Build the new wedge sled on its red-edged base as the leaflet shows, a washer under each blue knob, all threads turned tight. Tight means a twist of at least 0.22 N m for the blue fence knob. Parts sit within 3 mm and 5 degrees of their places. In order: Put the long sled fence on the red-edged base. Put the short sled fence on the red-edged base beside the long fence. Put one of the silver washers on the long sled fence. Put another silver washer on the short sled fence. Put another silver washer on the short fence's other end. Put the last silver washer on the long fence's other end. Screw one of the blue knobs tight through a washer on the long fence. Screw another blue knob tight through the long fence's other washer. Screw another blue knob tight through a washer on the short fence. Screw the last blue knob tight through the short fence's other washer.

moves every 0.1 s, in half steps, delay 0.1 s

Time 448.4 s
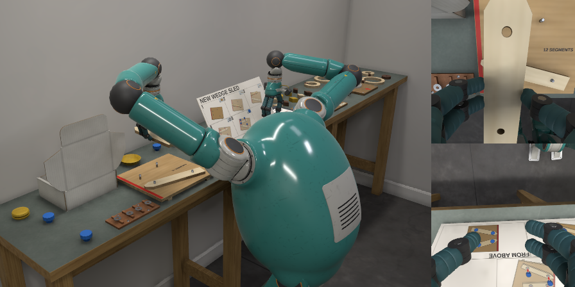C523 R557673725500600500435500424049t500466646i512532647m488532647e629628714 L444661645499600500563500578036t500527645i512474646m488474647e436602571

L524568487501400498500e499500496
L515562495500402500500t500480493m500518494e501500504
L502558505500400500500e502500518
L493550514500402500500e503500527
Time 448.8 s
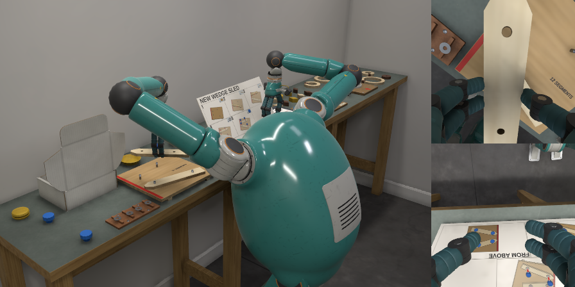C523 R557673725500600500435500424049t500466646i512532647m488532647e629628714 L449676643500600500494500600036t500527645i512474646m488474646e436602570

L481542523500402500500e504500531
L475542527500404500500
L475536527499412502500
L479530524499426502500
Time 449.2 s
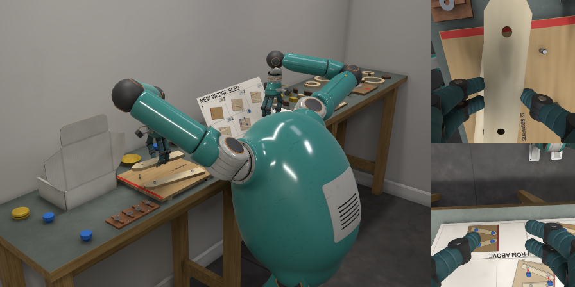C523 R557673725500600500435500424049t500466646i512532647m488532647e629628714 L445685648500600500430500571036t500527645i512474646m488474646e437603577

L486520516502448501500
L492512510502468501500
hold
L499500502500496500500
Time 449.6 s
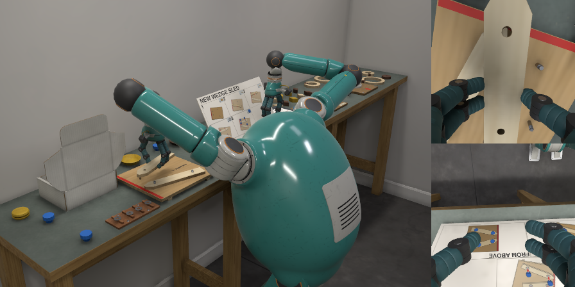C523 R557673725500600500435500424049t500466646i512532647m488532647e629628714 L442689651500600500410500543036t500527645i512474646m488474646e437604581

hold
hold
L495504507
L491510518
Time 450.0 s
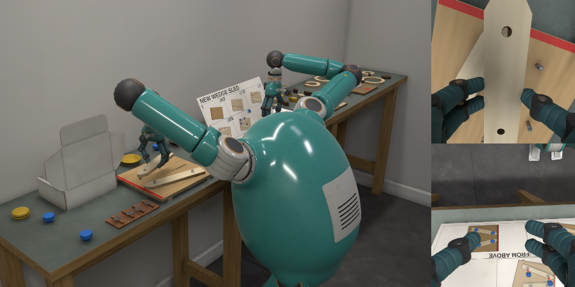C523 R557673725500600500435500424049t500466646i512532647m488532647e629628714 L442689651500600500409500542036t500527645i512474646m488474646e437604582

L487514531
L481516540500502500500
L480520544e505518544
L480520544
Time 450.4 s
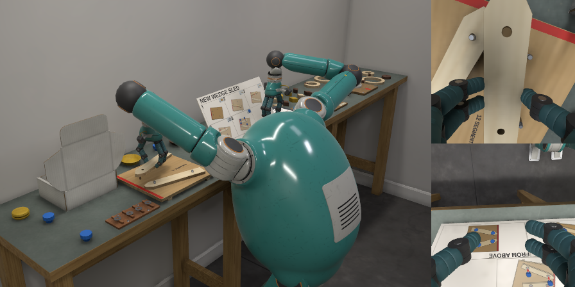C523 R557673726500600500435500424049t500466646i512532647m488532647e629628714 L438692658500600500410500543036t500527645i512474646m488474646e437607588

L481518540
L484516533502502501500
L489516519
L495514509
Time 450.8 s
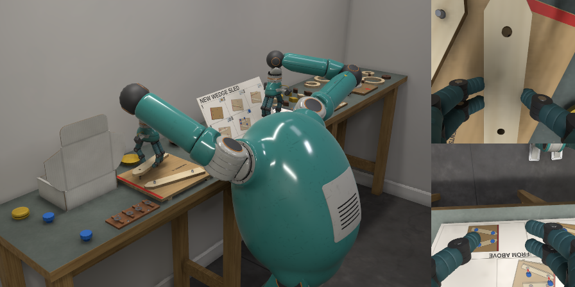C523 R557673726500600500435500424049t500466646i512532647m488532647e629628714 L435696666500600500410500544036t500527645i512474646m488474646e438612596

L499506504
hold
L500500500
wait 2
L500502500500498500500
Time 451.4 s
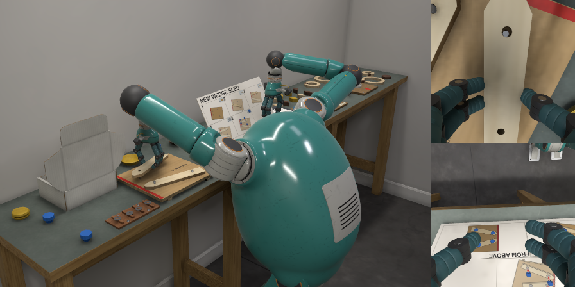C523 R557673725500600500435500424049t500466646i512532647m488532647e629628714 L434698667500600500410500544036t500527645i512474646m488474646e438613597

hold
L499504502
L499506502
L502510501
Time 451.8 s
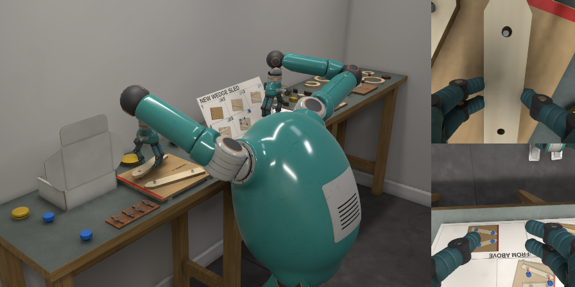C523 R557673725500600500435500424049t500466646i512532647m488532647e629628714 L434699667500600500410500543036t500527645i512474646m488474646e438613597

L500510500
L500508500
L500506500
L501508498
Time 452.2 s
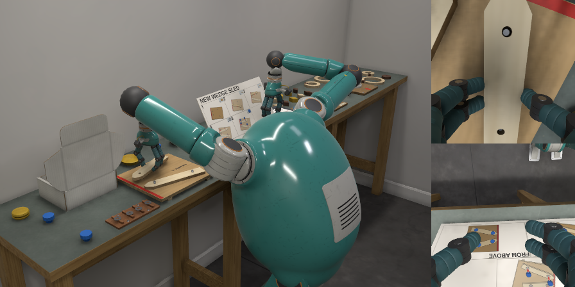C523 R557673725500600500435500424049t500466646i512532647m488532647e629628714 L434700667500600500410500543036t500527645i512474646m488474646e438614598

L500508500
L500508500
L500508500
L500508500
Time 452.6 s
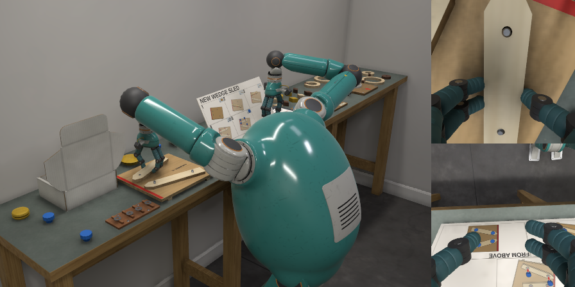C523 R557673725500600500435500424049t500466646i512532647m488532647e629628714 L434702667500600500410500543036t500527645i512474646m488474646e437615598

L500508500
L500508500
L500508500
L500500500
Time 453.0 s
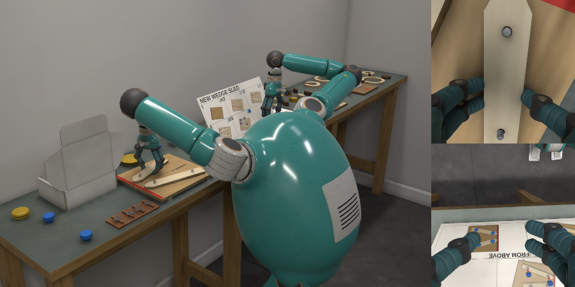C523 R557673725500600500435500424049t500466646i512532647m488532647e629628714 L434704667500600501410500543036t500527645i512474646m488474646e437616599

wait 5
Lt500481494i500515496m500516495
Lt500491498i500507498m500507498
Lt500501500i500499500m500499500
Lt500502500i500498500m500498500
Lt500503500i500497500m500497500
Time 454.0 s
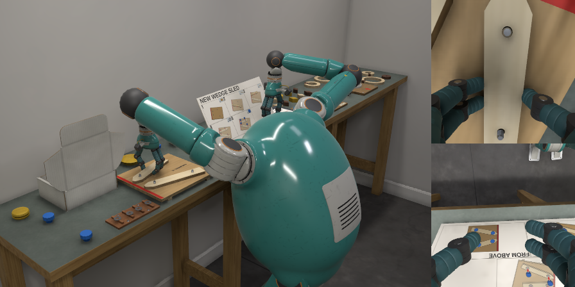C523 R557673725500600500435500424049t500466646i512532647m488532647e629628714 L434704667500600500410500543039t500529645i512473646m488472646e437616599

Lt500503500i500496500m500497500
Lt500505500i500495500m500495500
hold
hold
L500492500
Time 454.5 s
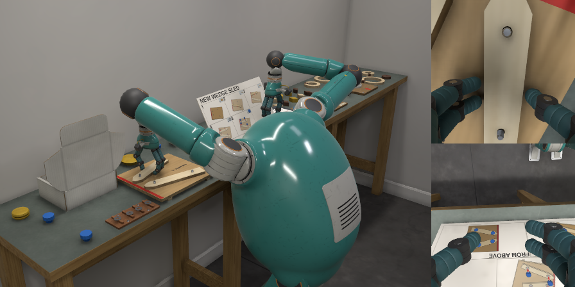C523 R557673725500600500435500424049t500466646i512532647m488532647e629628714 L434704667500600500410500543049t500534645i512468646m488468646e437616599

L500480500
L502464501
L501452498
L497454480
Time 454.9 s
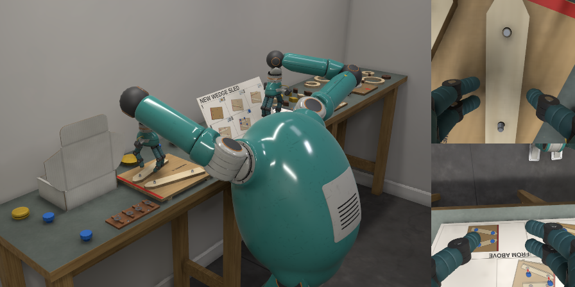C523 R557673725500600500435500424049t500466646i512532647m488532647e629628714 L435700667500600501410500543051t500535645i512467646m488467646e438614598

L492464463
L491478465
L494490475
L498498489498500499500
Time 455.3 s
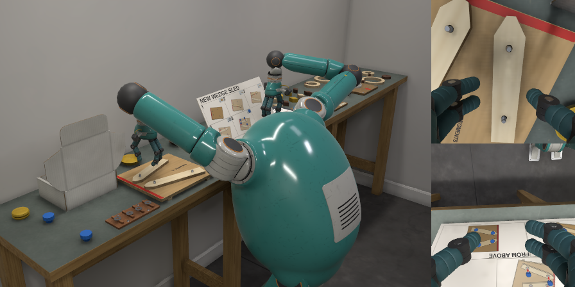C523 R557673725500600500435500424049t500466646i512532647m488532647e629628714 L433692662500600501410500543051t500535645i512467646m488467646e437610591

L499500497
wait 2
Lt500501500i500499500m500499500
Lt500506502i500493502m500493502
Lt500517504i500481504m500481504
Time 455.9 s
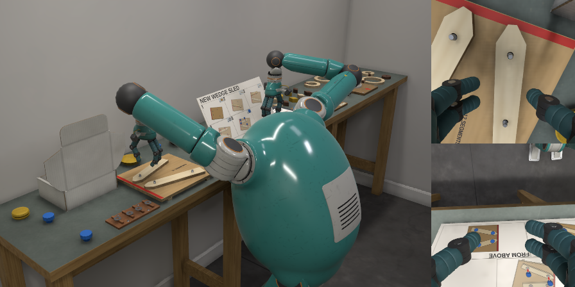C523 R557673725500600500435500424049t500466646i512532647m488532647e629628714 L433691660500600500410500543051t500535645i512467646m488467646e437609589

Lt500528503i500473502m500473502
Lt500531499i500467498m500467498
Lt500524497
hold
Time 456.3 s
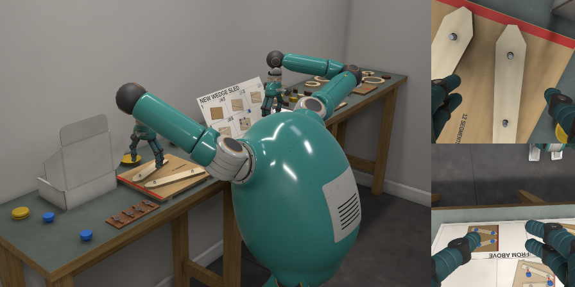C523 R557673725500600500435500424049t500466646i512532647m488532647e629628714 L433691660500600500410500543105t500561649i512440649m488440649e437609589

Lt500506498
hold
L501500498t500497499i500504500m500504500
L506500489t500488500i500512500m500512500
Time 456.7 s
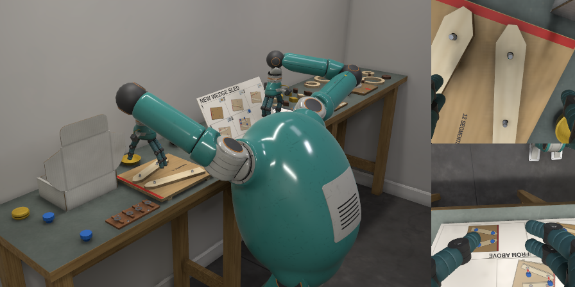C523 R557673725500600500435500424049t500466646i512532647m488532647e629628714 L433691660500600500410500543126t500574646i512427647m488427647e437609589

L513500477
L526502456500502500500t500490499i500510499m500510499
L537506439500504500500t500493499i500510499m500510499
L540506431500504500500t500494500i500511500m500511500
